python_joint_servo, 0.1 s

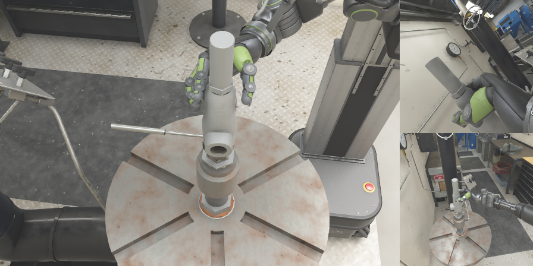R joints 156 -17 -57 114 -38 38 148, 517 -450 389, 99 12 -11, 12 -99 0, 60, tips 16 11 113, 25 85 113, 7 89 114, -11 89 111, -28 88 95. Torso joints 794. Camera 911 -417 868, -56 -9 -83, -14 99 -2
arm.servo_j([2.716, -0.295, -0.988, 1.987, -0.667, 0.659, 2.582])
arm.gripper.move(0.060)
arm.move_thumb(0.016, 0.011, 0.113)
arm.move_index(0.025, 0.085, 0.113)
arm.move_middle(0.007, 0.089, 0.114)
arm.move_ring(-0.011, 0.089, 0.111)
arm.move_little(-0.028, 0.088, 0.095)
torso.move(0.794)

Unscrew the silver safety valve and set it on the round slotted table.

arm.servo_j([2.717, -0.294, -0.987, 1.986, -0.669, 0.661, 2.583])
arm.gripper.move(0.056)
arm.move_thumb(0.016, 0.013, 0.113)
arm.move_index(0.025, 0.082, 0.113)
arm.move_middle(0.007, 0.087, 0.114)
arm.move_ring(-0.011, 0.088, 0.111)
arm.move_little(-0.029, 0.092, 0.094)
